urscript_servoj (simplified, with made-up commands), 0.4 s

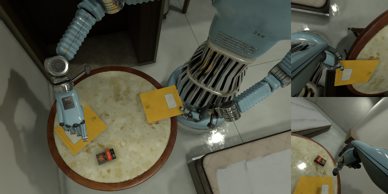R joints 56 72 -52 62 -46 47 107, 651 -351 703, 3 -1 -100, 67 74 1, 37, tips 16 47 128, 16 131 128, 7 69 82, -9 63 71, -20 61 62. L joints 0 12 -26 106 38 -71 112, 318 -59 506, 2 -100 -8, 0 -8 100, 5, tips 16 -76 127, 24 -98 127, 6 -96 127, -11 -94 123, -28 -97 106. Torso joints 227. Camera 757 -65 1501, -38 -17 -91, -49 87 4
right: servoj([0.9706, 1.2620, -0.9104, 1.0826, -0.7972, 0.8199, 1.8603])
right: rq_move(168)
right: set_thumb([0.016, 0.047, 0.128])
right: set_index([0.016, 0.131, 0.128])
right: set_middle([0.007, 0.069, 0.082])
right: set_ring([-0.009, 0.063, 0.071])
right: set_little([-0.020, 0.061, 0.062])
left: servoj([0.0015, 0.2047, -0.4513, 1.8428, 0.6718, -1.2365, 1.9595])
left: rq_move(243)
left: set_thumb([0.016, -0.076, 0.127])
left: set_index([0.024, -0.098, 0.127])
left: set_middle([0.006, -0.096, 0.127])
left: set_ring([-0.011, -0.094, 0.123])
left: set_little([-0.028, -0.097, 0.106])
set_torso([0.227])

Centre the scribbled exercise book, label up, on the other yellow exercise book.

right: rq_move(170)
right: set_index([0.016, 0.131, 0.127])
right: set_middle([0.007, 0.069, 0.081])
right: set_ring([-0.010, 0.063, 0.071])
left: servoj([-0.0155, 0.2168, -0.4273, 1.9349, 0.7174, -1.2837, 1.9818])
left: rq_move(255)
left: set_thumb([0.017, -0.085, 0.122])
left: set_index([0.024, -0.090, 0.125])
left: set_middle([0.006, -0.089, 0.126])
left: set_ring([-0.011, -0.093, 0.122])
left: set_little([-0.028, -0.093, 0.106])
